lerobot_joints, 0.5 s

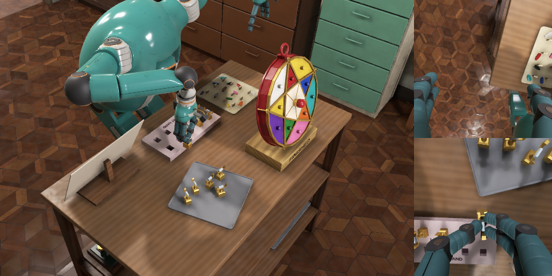R joints 130 98 -92 122 -73 86 -36, 430 -307 116, 1 0 -100, -6 -100 0, 0, tips 0 -9 145, 12 8 147, -12 8 147. L joints 114 115 -60 122 -62 103 -51, 362 379 210, 1 0 -100, 0 -100 0, 126, tips 0 75 145, 12 -74 147, -12 -74 147. Torso joints 362. Base. Camera 994 -1187 1090, -35 64 -68, 87 50 2
{"right_j1.pos": 130.2, "right_j2.pos": 97.6, "right_j3.pos": -92.3, "right_j4.pos": 121.9, "right_j5.pos": -73.5, "right_j6.pos": 85.8, "right_j7.pos": -36.3, "right_grip.pos": 0, "right_thumb_x.pos": 0.0, "right_thumb_y.pos": -9.0, "right_thumb_z.pos": 145.3, "right_index_x.pos": 11.5, "right_index_y.pos": 8.3, "right_index_z.pos": 146.6, "right_middle_x.pos": -11.5, "right_middle_y.pos": 8.2, "right_middle_z.pos": 146.7, "left_j1.pos": 114.3, "left_j2.pos": 114.6, "left_j3.pos": -59.8, "left_j4.pos": 121.6, "left_j5.pos": -62.1, "left_j6.pos": 103.0, "left_j7.pos": -50.6, "left_grip.pos": 100, "left_thumb_x.pos": 0.0, "left_thumb_y.pos": 75.1, "left_thumb_z.pos": 145.4, "left_index_x.pos": 11.5, "left_index_y.pos": -74.1, "left_index_z.pos": 146.5, "left_middle_x.pos": -11.5, "left_middle_y.pos": -74.1, "left_middle_z.pos": 146.5, "t1.pos": 362.5, "forward.pos": 0.0, "left.pos": 0.0, "turn_left.pos": 0.0}

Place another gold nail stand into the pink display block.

{"right_j1.pos": 128.2, "right_j2.pos": 95.8, "right_j3.pos": -91.3, "right_j4.pos": 138.2, "right_j5.pos": -76.1, "right_j6.pos": 80.2, "right_j7.pos": -13.4, "right_grip.pos": 0, "right_thumb_x.pos": 0.0, "right_thumb_y.pos": -0.7, "right_thumb_z.pos": 142.1, "right_index_x.pos": 11.5, "right_index_y.pos": 2.3, "right_index_z.pos": 144.3, "right_middle_x.pos": -11.5, "right_middle_y.pos": 1.0, "right_middle_z.pos": 143.9, "left_j1.pos": 114.3, "left_j2.pos": 114.6, "left_j3.pos": -59.7, "left_j4.pos": 121.6, "left_j5.pos": -62.1, "left_j6.pos": 103.0, "left_j7.pos": -50.5, "left_grip.pos": 100, "left_thumb_x.pos": 0.0, "left_thumb_y.pos": 75.1, "left_thumb_z.pos": 145.4, "left_index_x.pos": 11.5, "left_index_y.pos": -74.1, "left_index_z.pos": 146.5, "left_middle_x.pos": -11.5, "left_middle_y.pos": -74.1, "left_middle_z.pos": 146.5, "t1.pos": 362.4, "forward.pos": 0.0, "left.pos": 0.0, "turn_left.pos": 0.0}
